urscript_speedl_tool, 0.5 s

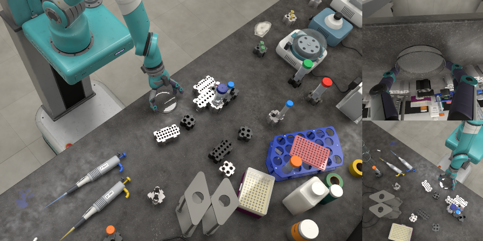R 68 993 603, 34 90 -28, 71 -5 70, 92, tips 0 -52 122, 10 46 123, -10 62 123. Camera 1012, 10 88 47, 99 -12 0

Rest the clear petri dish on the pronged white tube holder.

speedl(in_tool([-0.008, -0.043, -0.017, 0.00, 0.00, 0.00]), a=5)
rq_move(73)
set_thumb([0.000, 0.018, -0.001])
set_index([0.000, -0.016, 0.001])
set_middle([0.000, 0.000, 0.000])
